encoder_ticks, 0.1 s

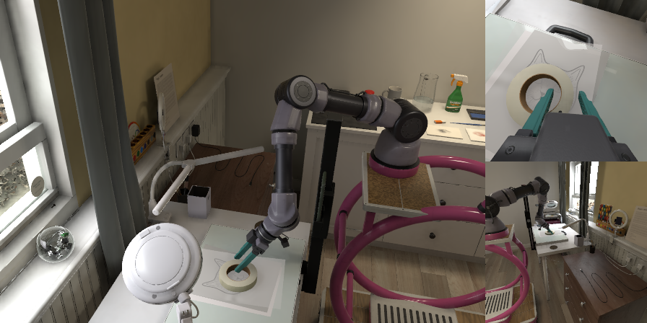R joints -23 69 34 103 -137 54 116, 712 352 124, 55 15 -82, 26 -96 0, 50. Camera 479 1451 1173, 18 -85 -50, -98 -22 3
1787,2828,2437,3222,484,2667,3367,50

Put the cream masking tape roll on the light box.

1791,2808,2444,3234,501,2665,3357,50
